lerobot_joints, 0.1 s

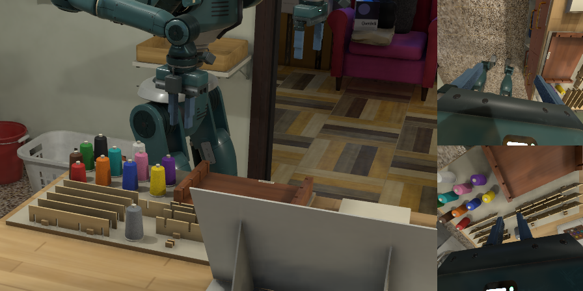R joints 50 105 -59 110 -83 79 -84, 302 -515 227, 0 0 -100, 100 1 0, 28. L joints 104 2 -89 84 -76 92 -97, 410 -75 324, 0 0 -100, 0 -100 0, 110. Torso joints 467. Base. Camera 1154 -1819 772, -47 81 -36, 86 51 3
{"right_j1.pos": 49.8, "right_j2.pos": 105.0, "right_j3.pos": -58.8, "right_j4.pos": 109.9, "right_j5.pos": -83.3, "right_j6.pos": 79.5, "right_j7.pos": -83.6, "right_grip.pos": 25, "left_j1.pos": 103.8, "left_j2.pos": 1.9, "left_j3.pos": -89.4, "left_j4.pos": 84.0, "left_j5.pos": -76.4, "left_j6.pos": 92.4, "left_j7.pos": -97.4, "left_grip.pos": 100, "t1.pos": 466.9, "forward.pos": 0.0, "left.pos": 0.0, "turn_left.pos": 0.0}

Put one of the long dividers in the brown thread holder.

{"right_j1.pos": 48.5, "right_j2.pos": 104.9, "right_j3.pos": -60.7, "right_j4.pos": 107.9, "right_j5.pos": -83.6, "right_j6.pos": 76.6, "right_j7.pos": -76.3, "right_grip.pos": 25, "left_j1.pos": 103.8, "left_j2.pos": 1.9, "left_j3.pos": -89.4, "left_j4.pos": 84.0, "left_j5.pos": -76.4, "left_j6.pos": 92.4, "left_j7.pos": -97.4, "left_grip.pos": 100, "t1.pos": 466.9, "forward.pos": 0.0, "left.pos": -0.1, "turn_left.pos": 0.0}
